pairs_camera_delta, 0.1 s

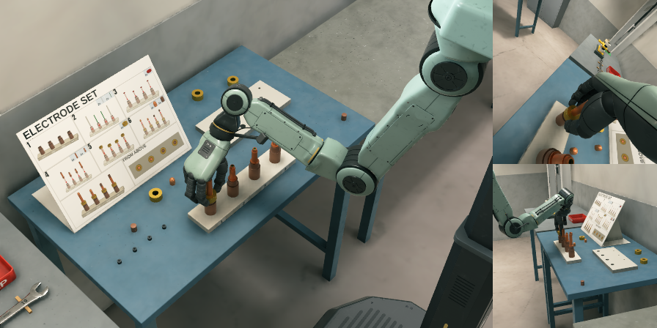R -95 75 1708, -1 67 74, -69 53 -49, 31, tips 19 29 149, 31 80 150, 8 79 150, -13 48 79. Base. Camera 1402, 0 -68 -74

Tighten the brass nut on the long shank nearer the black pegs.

position x=+0 y=+0 z=+0 rotation rx=+0.0 ry=+3.6 rz=+3.5 grip=-16 thumb thumb_x=+1 thumb_y=+8 thumb_z=-1 index index_x=+0 index_y=-2 index_z=-1 middle middle_x=-1 middle_y=-2 middle_z=-1 ring ring_x=+0 ring_y=+0 ring_z=+0 | base forward=+0 left=+0 turn_left=+0.0
